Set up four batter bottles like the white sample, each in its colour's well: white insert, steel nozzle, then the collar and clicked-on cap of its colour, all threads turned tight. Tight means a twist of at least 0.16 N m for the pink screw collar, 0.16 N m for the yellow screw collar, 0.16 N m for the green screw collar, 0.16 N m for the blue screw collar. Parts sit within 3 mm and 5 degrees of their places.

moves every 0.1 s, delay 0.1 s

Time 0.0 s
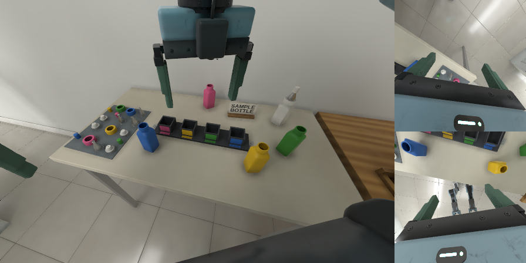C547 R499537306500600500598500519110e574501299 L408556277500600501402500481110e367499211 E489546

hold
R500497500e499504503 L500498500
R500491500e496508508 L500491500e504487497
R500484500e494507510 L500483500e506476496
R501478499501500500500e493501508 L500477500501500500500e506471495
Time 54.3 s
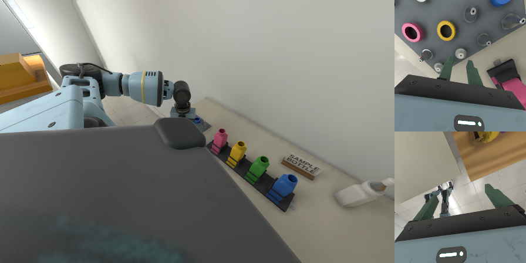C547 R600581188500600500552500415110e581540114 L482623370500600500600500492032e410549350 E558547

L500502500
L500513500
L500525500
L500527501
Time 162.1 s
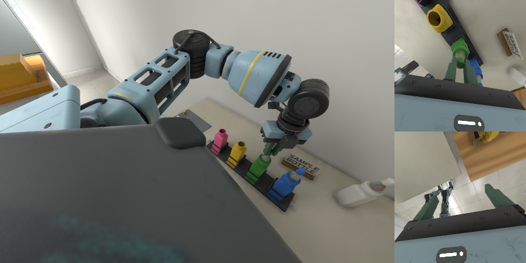C547 R600582188500600500552500415110e582541115 L561596316501600501600499493017e494531354 E558547

L499513500
L499507500
L499501500e501497499
L499497500
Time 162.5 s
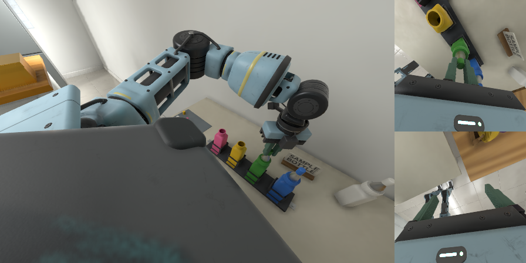C547 R600581188500600500552500415110e582541115 L560596316501600501600499493017e494531353 E558546

L499494500
L500494500
hold
hold
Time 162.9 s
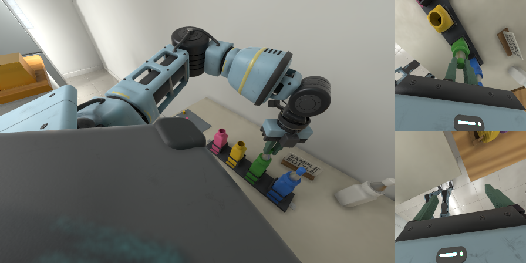C547 R600581188500600500552500415110e581540114 L560594316500600500600500493017e493529353 E558547

hold
L500503500
L500506500500500500511
hold
hold
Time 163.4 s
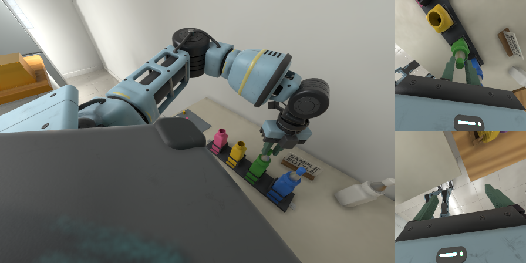C547 R600581188500600500552500415110e581540114 L560596316500600500600500493028e494530353 E558547

hold
L500497500
L499483501500497500500
L495470505500495500504
L483477517500494500500e476488508
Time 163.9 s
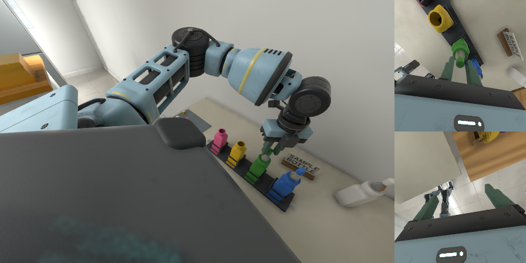C547 R600581188500600500552500415110e581540114 L560593316500600500600500495028e493529353 E558547

L471494529500494500500
L465507536500493500500
L463514537500493501500
L463515536500493500500
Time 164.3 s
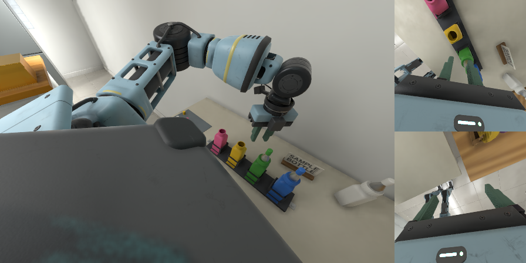C547 R600582188500600500552500415110e582541115 L549589327501600500600499504032e479528358 E558546

L464515535500493500500e454511509
L464516536500494501500e455510506
L464515536500494501500e456512503
L464515536500493500500e458512500
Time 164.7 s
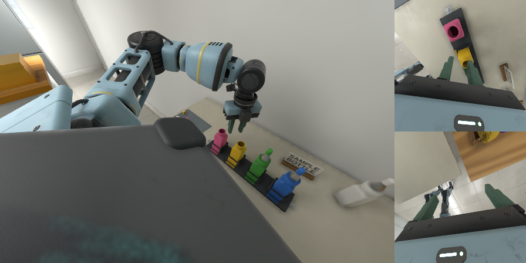C547 R600581188500600500552500415110e581540114 L533595343500600500599500514032e459533363 E558546

L464515537500493500500
L463517537500493501500
L464515536501493501500
L464515536501493500500
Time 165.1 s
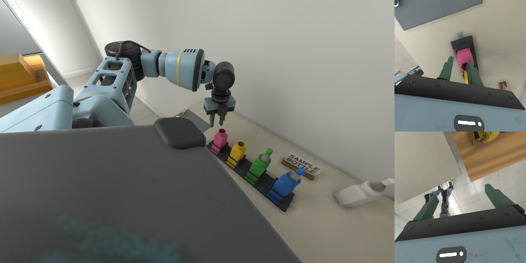C547 R600581188500600500552500415110e581541114 L517602359500600500597500525032e441539362 E558547

L464516536500493500500
L464515536500493500500
L464515536501494500500
L464515536501494500500
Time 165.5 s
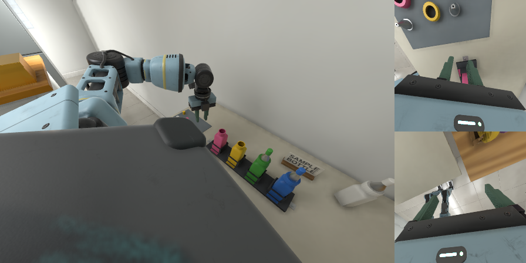C547 R600581188500600500552500415110e581541114 L501609375500600500594500535032e427544358 E558547

L464515536500493501500
L465515537500493500500
L464516537500493500500
L463516536500493500500
